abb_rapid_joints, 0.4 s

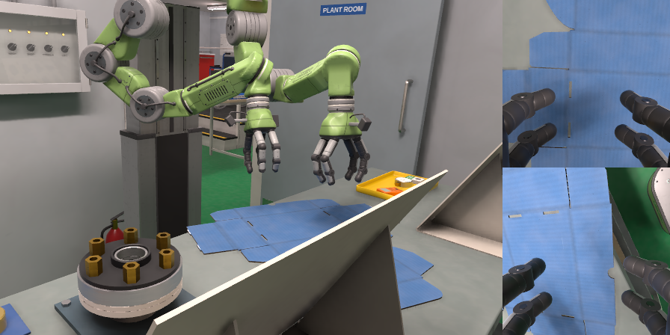R joints -32 -42 83 77 113 137 2, 412 -63 993, 27 -13 -96, -85 44 -30, 71, tips 18 -45 147, 18 42 147, -18 42 147, -18 -42 147. L joints -22 21 53 35 136 125 -134, 614 -17 1008, 15 -6 -99, -38 -93 0, 59, tips 18 38 147, 18 -37 146, -18 -37 146, -18 37 146. Torso joints 770. Base. Camera 1057 -809 1269, -65 71 -27, 73 68 5
T_ROB_R: MoveAbsJ [-32.5,-42.5,82.8,76.9,113.2,136.7,2.3], vmax, fine, tool0;
T_ROB_R: g_MoveTo 71.2;
T_ROB_R: Set_thumb [18.4,-44.8,146.7];
T_ROB_R: Set_index [18.4,42.4,146.7];
T_ROB_R: Set_middle [-18.4,42.5,146.7];
T_ROB_R: Set_ring [-18.4,-42.5,146.7];
T_ROB_L: MoveAbsJ [-21.8,21.4,53.2,34.8,136.5,124.6,-133.8], vmax, fine, tool0;
T_ROB_L: g_MoveTo 58.8;
T_ROB_L: Set_thumb [18.4,38.3,146.6];
T_ROB_L: Set_index [18.4,-36.5,146.5];
T_ROB_L: Set_middle [-18.4,-36.5,146.5];
T_ROB_L: Set_ring [-18.4,36.6,146.5];
Set_torso [769.7];
Set_base [0.0,0.0,0.0];

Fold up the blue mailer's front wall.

T_ROB_R: MoveAbsJ [-33.2,-42.2,82.4,76.8,113.8,135.1,0.2], vmax, fine, tool0;
T_ROB_R: g_MoveTo 69.8;
T_ROB_R: Set_thumb [18.4,-42.8,146.7];
T_ROB_R: Set_index [18.4,42.1,146.8];
T_ROB_R: Set_middle [-18.4,42.1,146.8];
T_ROB_R: Set_ring [-18.4,-42.1,146.8];
T_ROB_L: MoveAbsJ [-22.2,24.9,50.3,33.5,137.7,122.4,-133.0], vmax, fine, tool0;
T_ROB_L: g_MoveTo 40.3;
T_ROB_L: Set_thumb [18.4,30.7,146.1];
T_ROB_L: Set_index [18.4,-28.3,145.5];
T_ROB_L: Set_middle [-18.4,-28.3,145.5];
T_ROB_L: Set_ring [-18.4,28.3,145.5];
Set_base [0.1,0.1,0.0];
